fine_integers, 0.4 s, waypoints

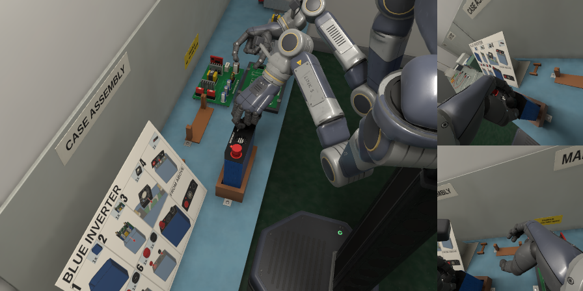R 411 -232 253, 20 74 -64, 97 -25 0, 50, tips 15 14 124, 24 79 125, 6 80 125, -10 40 66, -21 39 60. L 360 -52 204, 0 0 -100, -62 -79 0, 26, tips 15 -26 124, 24 -67 125, 7 -68 125, -10 -40 66, -21 -39 60. Base. Camera 253 622 950, 16 -59 -79, -96 -29 2
41090,-23162,25277,-19468,-15022,-9105,4995,1487,1448,12420,2377,7924,12521,621,7964,12546,-981,4023,6584,-2110,3902,5975,36013,-5168,20372,-29687,10218,-26,2615,1512,-2612,12407,2384,-6682,12529,661,-6773,12501,-975,-3996,6606,-2104,-3888,5953,0,0,0

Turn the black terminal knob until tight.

41082,-23169,25255,-19467,-15024,-9100,4982,1498,1467,12416,2375,7937,12522,618,7969,12542,-987,4026,6523,-2082,3894,5980,35934,-5091,20261,-29492,10709,18,2170,1521,-3095,12408,2390,-6708,12535,561,-6773,12501,-982,-4010,6527,-2073,-3887,5950,1,-1,0
